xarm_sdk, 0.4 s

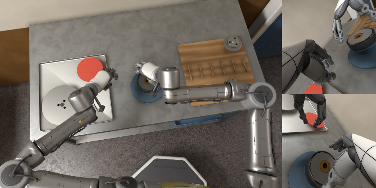R 587 192 121, 2 0 -100, 67 74 1, 104, tips 8 -17 129, 25 117 133, 6 120 131, -11 121 127. L 571 359 114, 31 -16 -94, -84 43 -34, 22, tips 15 -32 134, 25 -70 136, 6 -69 136, -11 -70 131. Base. Camera 198 177 1138, 29 4 -95, 7 -100 -2
right.set_servo_cartesian([587.4, 191.6, 121.1, 179.6, 0.9, 137.8])
right.set_gripper_position(850)
right.move_thumb(8.0, -17.2, 128.8)
right.move_index(24.8, 116.6, 133.2)
right.move_middle(6.2, 120.0, 131.4)
right.move_ring(-11.0, 120.5, 127.2)
left.set_servo_cartesian([570.9, 359.3, 113.7, -159.9, 0.0, -117.3])
left.set_gripper_position(178)
left.move_thumb(15.4, -31.6, 134.3)
left.move_index(24.7, -69.6, 135.6)
left.move_middle(6.4, -69.3, 135.7)
left.move_ring(-11.2, -70.4, 131.3)
base.move(0.0, 0.0, 0.0)

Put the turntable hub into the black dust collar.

right.set_servo_cartesian([605.2, 161.0, 138.9, 179.7, 0.9, 137.8])
right.move_thumb(7.9, -18.0, 128.6)
right.move_index(24.6, 120.7, 130.2)
right.move_middle(6.1, 119.2, 131.9)
right.move_ring(-10.9, 120.3, 127.3)
left.set_servo_cartesian([571.0, 359.2, 113.5, -160.0, 0.0, -117.2])
left.move_thumb(15.0, -31.4, 134.3)
left.move_index(24.8, -69.0, 135.7)
left.move_middle(6.4, -69.5, 135.7)
left.move_ring(-11.3, -70.5, 131.3)
